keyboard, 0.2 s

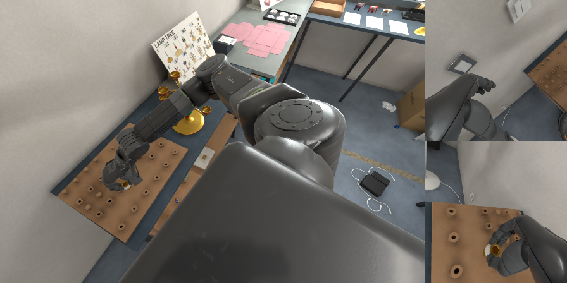R -317 615 212, 0 100 0, -92 0 -39, 17, tips 16 31 124, 23 62 125, 6 64 125, -10 41 58, -22 40 52. L -509 159 -8, 21 97 -15, 79 -26 -56, 96, tips 15 12 123, 21 -106 124, 4 -106 125, -13 -107 122, -28 -104 102. Base. Head -55 57. Camera 699, 0 84 54, 100 0 0

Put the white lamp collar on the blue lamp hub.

R> x15 middle -1 -1 -1 ring 0 1 -1
